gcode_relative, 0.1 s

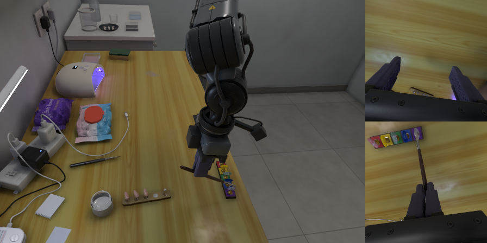R 387 -142 111, 10 0 -99, 3 100 0, 7. L 434 167 116, 12 0 -99, 0 100 0, 94. Base. Camera 512 207 540, -16 -76 -63, -99 16 7

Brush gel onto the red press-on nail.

T1 G91 G1 X7.2 Y6.4 Z8.4 A-0.1 B0.1 C4.9 S8.1
